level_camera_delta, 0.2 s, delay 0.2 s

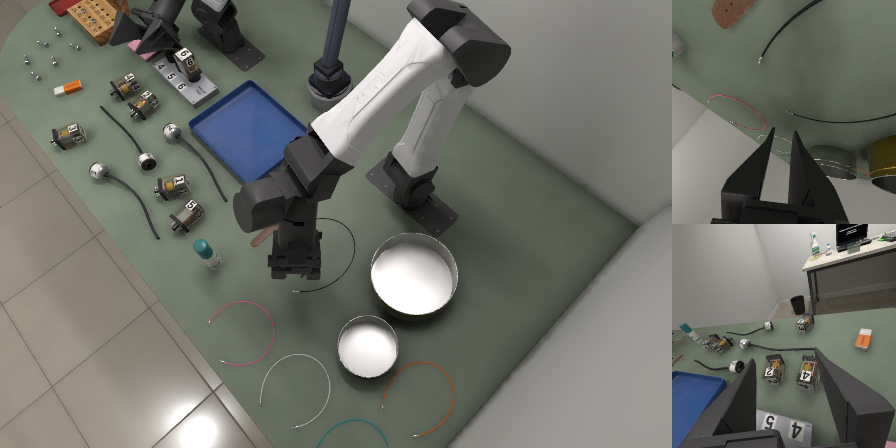R -482 678 752, -43 26 -87, -88 9 46, 75. L -109 740 257, -13 83 -55, 98 17 2, 24. Camera 1593, -4 90 42, 100 5 0

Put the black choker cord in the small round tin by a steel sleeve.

L460503542478541478500
